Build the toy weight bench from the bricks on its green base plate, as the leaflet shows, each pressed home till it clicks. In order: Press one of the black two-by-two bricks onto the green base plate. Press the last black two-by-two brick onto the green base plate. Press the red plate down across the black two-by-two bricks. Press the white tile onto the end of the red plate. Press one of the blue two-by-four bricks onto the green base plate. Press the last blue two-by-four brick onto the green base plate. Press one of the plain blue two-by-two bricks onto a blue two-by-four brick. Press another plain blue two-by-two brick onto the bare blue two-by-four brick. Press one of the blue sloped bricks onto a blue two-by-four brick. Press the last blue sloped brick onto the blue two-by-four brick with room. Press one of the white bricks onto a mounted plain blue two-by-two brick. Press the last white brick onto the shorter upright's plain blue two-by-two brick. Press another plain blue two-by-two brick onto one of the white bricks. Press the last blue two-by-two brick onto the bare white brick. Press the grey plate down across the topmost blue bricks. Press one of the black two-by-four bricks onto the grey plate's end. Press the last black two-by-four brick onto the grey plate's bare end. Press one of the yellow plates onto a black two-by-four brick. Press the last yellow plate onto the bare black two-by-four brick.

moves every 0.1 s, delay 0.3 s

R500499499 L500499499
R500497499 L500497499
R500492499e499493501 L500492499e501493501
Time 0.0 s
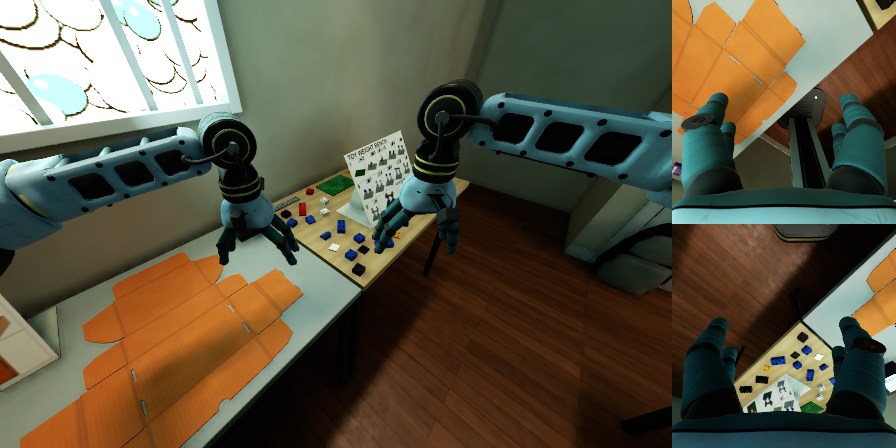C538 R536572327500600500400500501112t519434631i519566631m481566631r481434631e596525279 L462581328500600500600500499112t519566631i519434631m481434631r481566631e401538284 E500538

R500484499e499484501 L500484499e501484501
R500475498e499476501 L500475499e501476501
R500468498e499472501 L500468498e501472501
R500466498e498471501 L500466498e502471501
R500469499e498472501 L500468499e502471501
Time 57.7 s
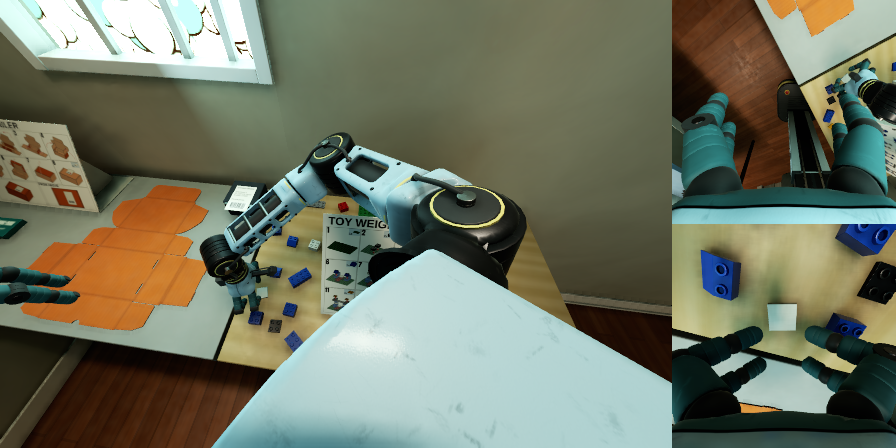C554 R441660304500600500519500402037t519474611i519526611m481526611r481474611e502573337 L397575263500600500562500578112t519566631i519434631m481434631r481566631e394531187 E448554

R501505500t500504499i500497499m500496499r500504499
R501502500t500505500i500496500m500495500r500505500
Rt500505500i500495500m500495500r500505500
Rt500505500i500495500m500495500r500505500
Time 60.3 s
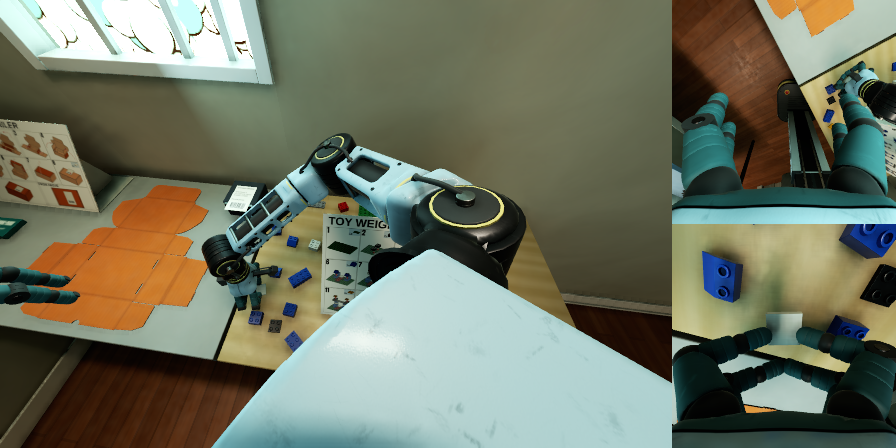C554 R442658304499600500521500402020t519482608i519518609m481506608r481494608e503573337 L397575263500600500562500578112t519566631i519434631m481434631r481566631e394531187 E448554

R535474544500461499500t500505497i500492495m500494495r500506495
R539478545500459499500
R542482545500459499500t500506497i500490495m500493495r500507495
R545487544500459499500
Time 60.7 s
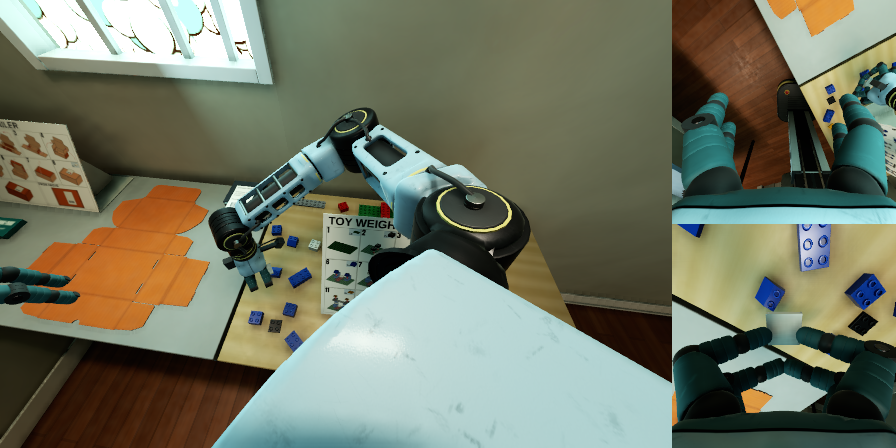C554 R449646314499600500549501413020t519482609i519518609m481506608r481494608e512564343 L397575263500600500562500578112t519566631i519434631m481434631r481566631e394531187 E448554

R548490544500459499500t500507496i500489493m500492494r500508494
R552494541501459500500
R555497538501459500500t500508495i500488492m500491493r500509493
R557500534501459499500i500487491r500510493
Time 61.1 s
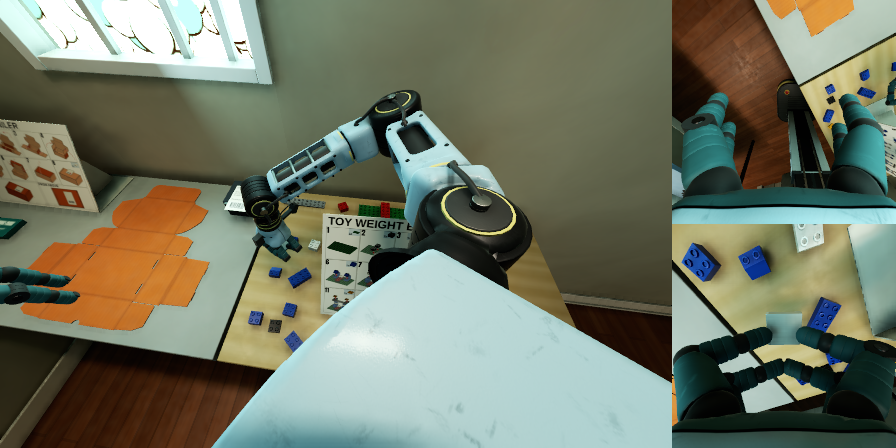C554 R463641329499600500584500446020t519482609i519518609m481505608r481494608e530558347 L397575263500600500562500578112t519566631i519434631m481434631r481566631e394531187 E448554

R558502531500459499500t500509494i500486490m500490492r500510492
R560504528500459499500
R561507525500459499500t500510494i500485489m500489491r500511491
R562509523501459500500
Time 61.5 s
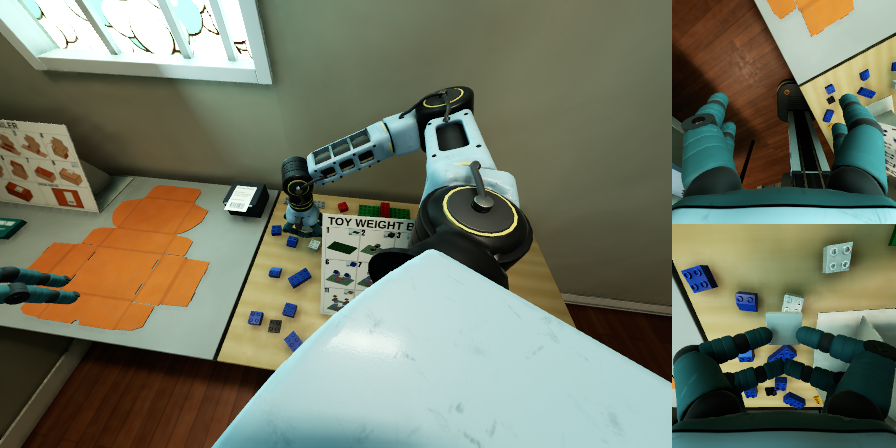C554 R481640342499600500600501491020t519482609i519518609m481505608r481495608e550556346 L397575263500600500562500578112t519566631i519434631m481434631r481566631e394531187 E448554

R562510522501459500500t500510493i500484488m500488490r500512490
R563511521501460500500
R563512520501460499500t500511492i500483487m500487489r500513489e534497471
R563513520501459499500e530498473
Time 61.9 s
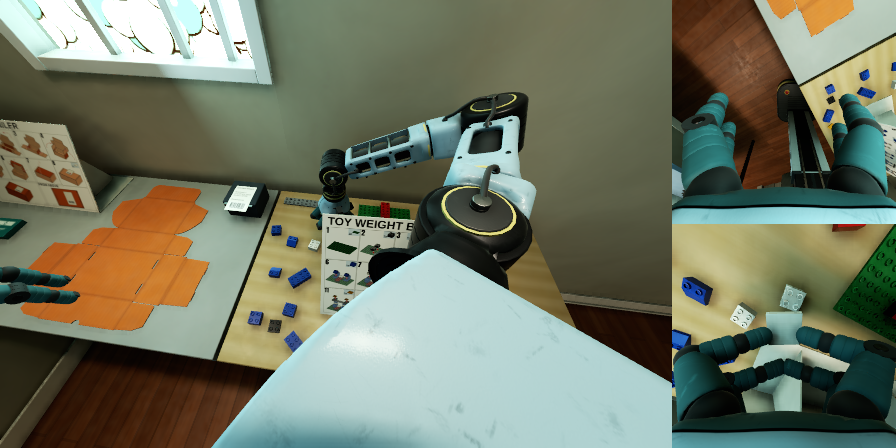C554 R501642351499600500593501538020t519482609i519518609m481505607r481495608e568555338 L397575263500600500562500578112t519566631i519434631m481434631r481566631e394531187 E448554

R563514519501459499500t500512492i500482486m500486488r500514488e526498474
R563514519500459500500e521497477
R563514519500459500500i500481485m500486487r500515487e517497480
R556514517500464500500
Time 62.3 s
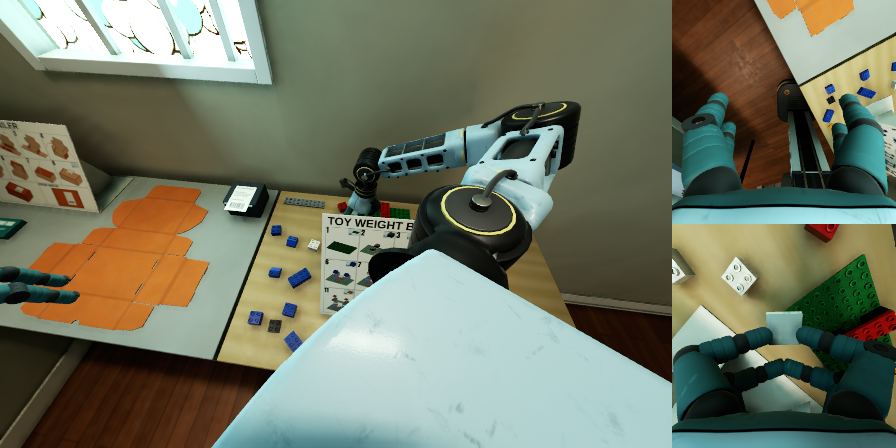C554 R523646359499600500565501576020t519483608i519518609m481505607r481495608e581553328 L397575263500600500562500578112t519566631i519434631m481434631r481566631e394531187 E448554

R544514513501472499500
R528513508501482499500
R514511503
R505508500
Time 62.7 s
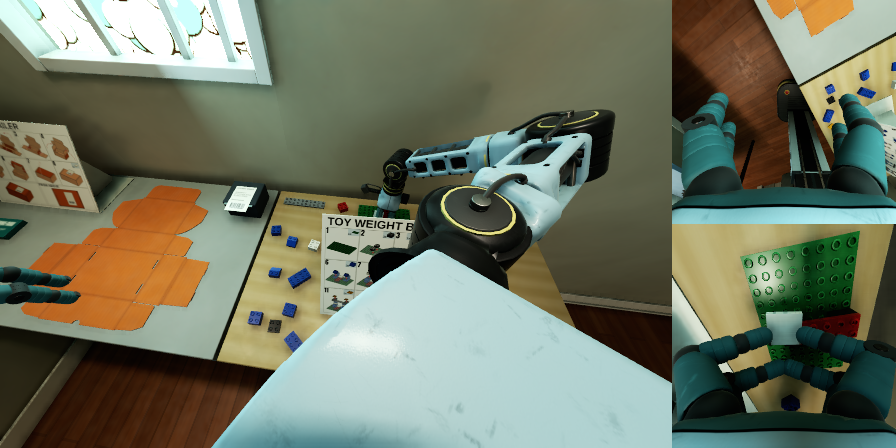C554 R543652365499600499525501597020t519483608i519518609m481505607r481495607e587553321 L396575263500600500562500578112t519566631i519434631m481434631r481566631e393531187 E448554

R501505499
hold
hold
hold
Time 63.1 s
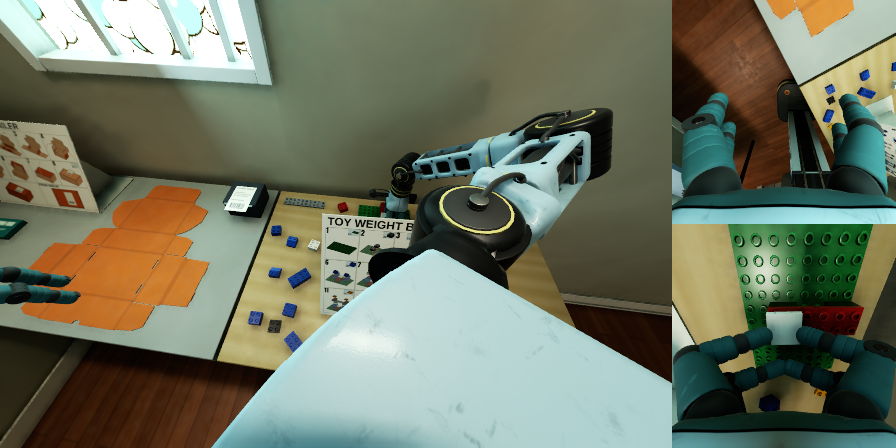C554 R548656367499600500514500599020t519483608i519518609m481505607r481495608e587552321 L396575263500600500562500578112t519566631i519434631m481434631r481566631e394531187 E448554

hold
hold
R499498498
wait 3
R500500498502500502500
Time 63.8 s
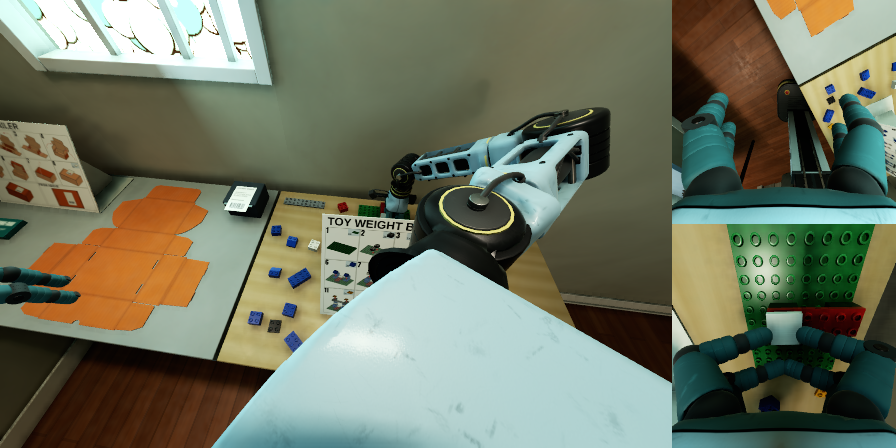C554 R548656367500600500514500599020t519483608i519518609m481505607r481495608e587553321 L396575263500600500562500578112t519566631i519434631m481434631r481566631e394531187 E448554

R501501498503500504500
R501502498503500504500
R501503499i500481484
R500505499
R500507499
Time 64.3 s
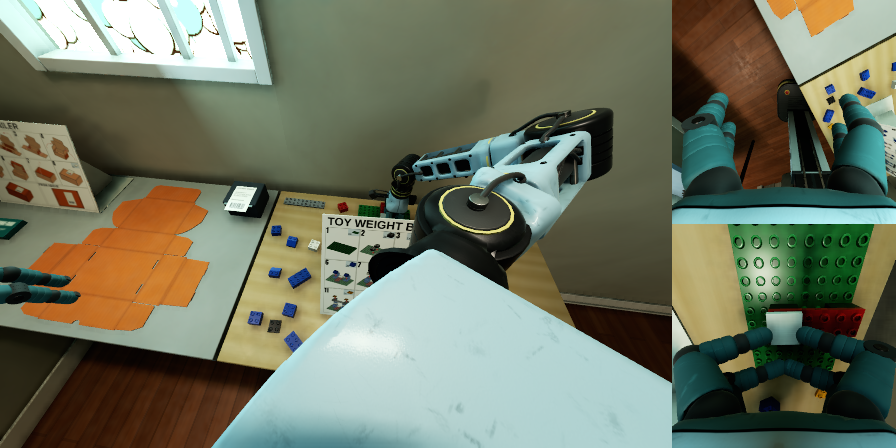C554 R548656366498600501514499599020t519483608i519518609m481505607r481495608e588552320 L396575263500600500562500578112t519566631i519434631m481434631r481566631e394531187 E448554

R500509499
R500509499
R501510499
hold
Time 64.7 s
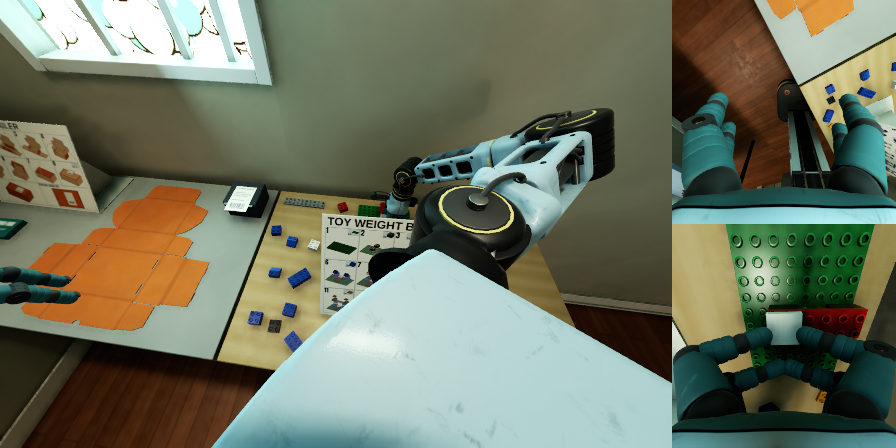C554 R548658367496600503514498599020t519482608i519518609m481505607r481495608e587552321 L396575263500600500562500578112t519566631i519434631m481434631r481566631e394531187 E448554

R501503499
R501499499
R501498499
hold
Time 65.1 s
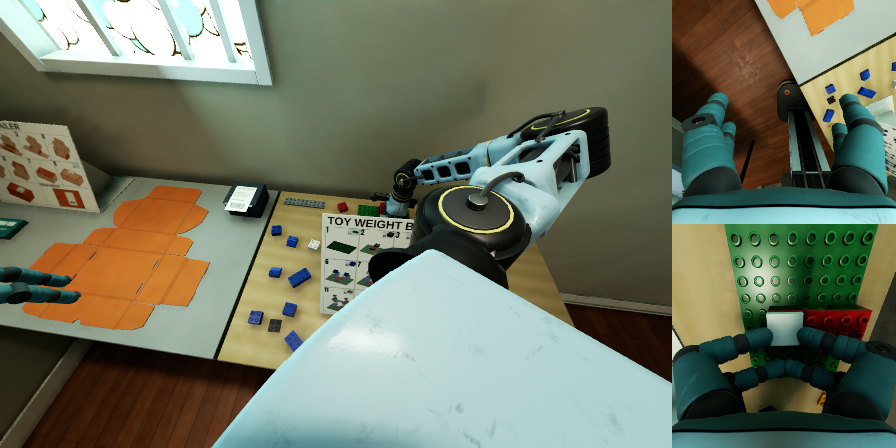C554 R548659367495600503514497599020t519483608i519519608m481505607r481495608e587553323 L396575263500600500562500578112t519566631i519434631m481434631r481566631e394532188 E448554

hold
hold
Rt500509494i500485490m500489490r500511490
R500498499t500503498i500494497m500496497r500504497
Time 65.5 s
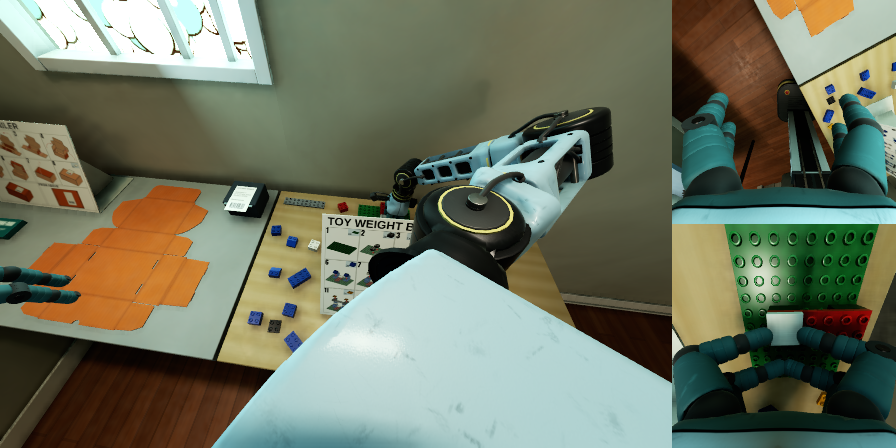C554 R548659366495600503514498599020t519483608i519519608m481505607r481495608e587552321 L396575263500600500562500578112t519566631i519434631m481434631r481566631e394531187 E448554

Rt500499500i500501500m500501500r500499500
R500497499t500497500i500504500m500503500r500497500
R500497499t500494500i500505500m500505500r500495500
R500497499t500491504i500509504m500518502r500482502
R500497499t500494502i500505502m500518502r500482502
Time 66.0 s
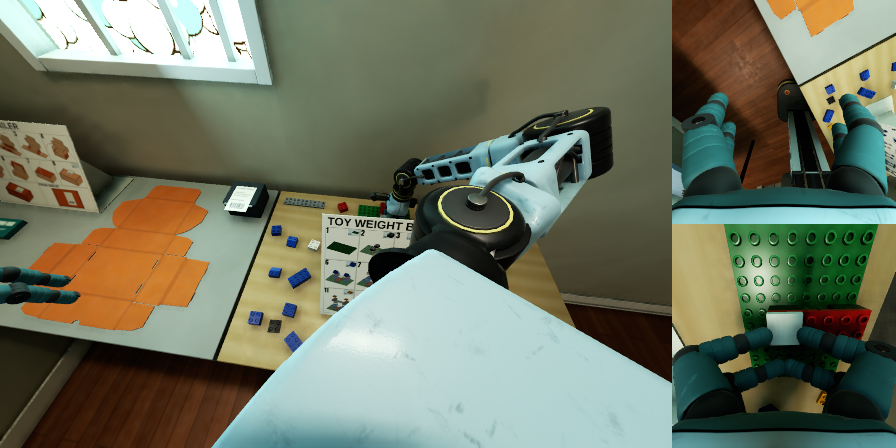C554 R548659366496600503514498599020t519483608i519519609m481506608r481494608e587552321 L396575263500600500562500578112t519566631i519434631m481434631r481566631e394531187 E448554

Rt500497502m500514502r500486502
R500497498
R500495498
R500487499e505501493
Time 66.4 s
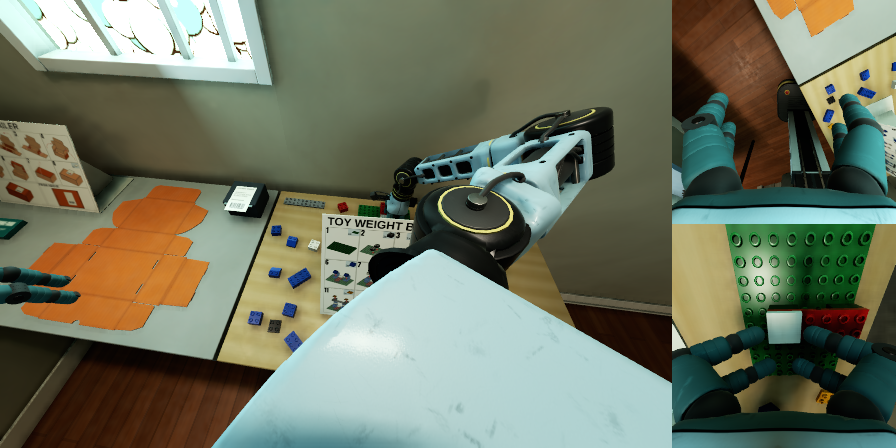C554 R548658367496600503514498599036t519474611i519526611m481519610r481481610e587552321 L396575263500600500562500578112t519566631i519434631m481434631r481566631e394531187 E448554

R500478499e509500488
R500471499
R500471498
R500479499
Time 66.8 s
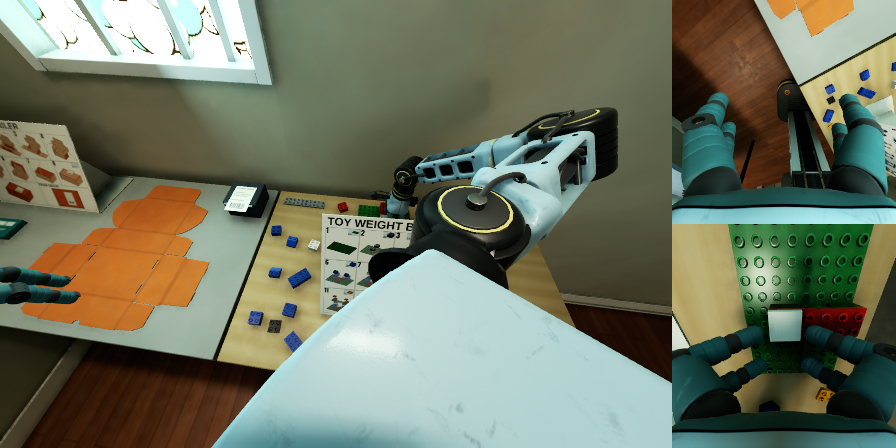C554 R548656366496600503514498599037t519474611i519526611m481526610r481474611e588552320 L396575263500600500562500578112t519566631i519434631m481434631r481566631e394531187 E448554

R500489499
R500496499
hold
hold
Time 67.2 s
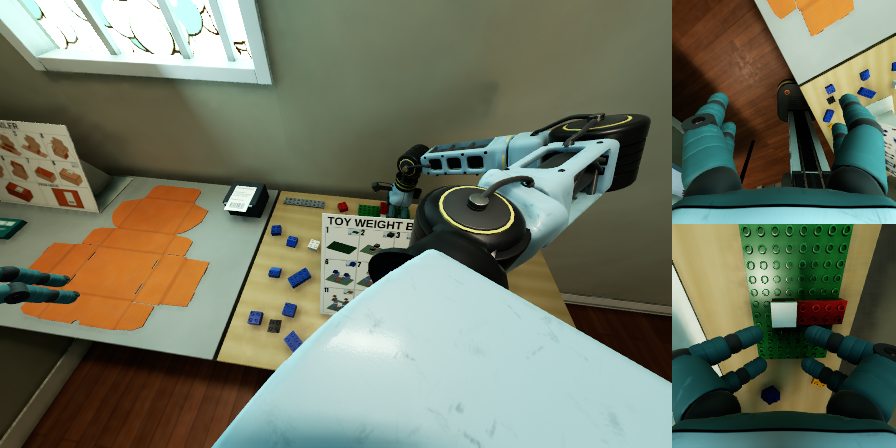C554 R548647367496600503514497599037t519474611i519526611m481526610r481474611e591551315 L396575263500600500562500578112t519566631i519434631m481434631r481566631e394531187 E448554

hold
R501497498 L500498498
R501493499e500494500 L500493498e500494501
R500485499e500487500 L500485499e500486501
R500477499e500479500 L500476499e500478501
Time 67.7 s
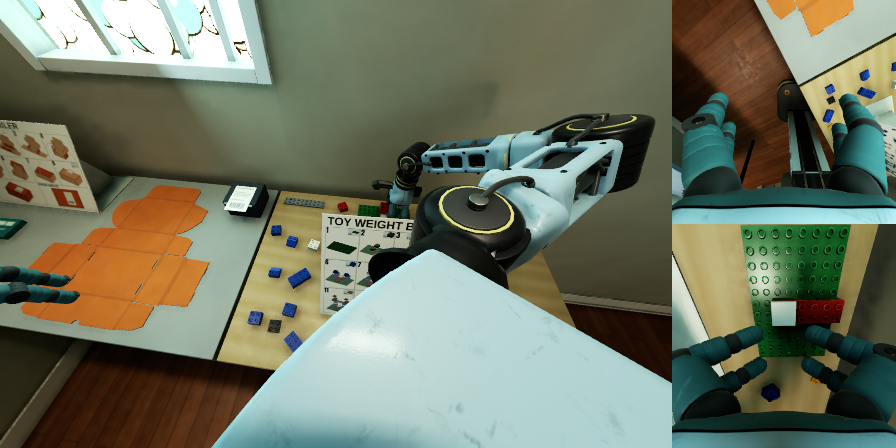C554 R548646366496600503514498599037t519474611i519526611m481526610r481474611e592551314 L396575263500600500562500578112t519566631i519434631m481434631r481566631e394531187 E448554

R500469499e501475498 L501470498e500473501
R500468499e501472499 L501469498e500472501
R500468499e500472500 L501469498e500471501
R500470498e500471501 L500470498e500471501
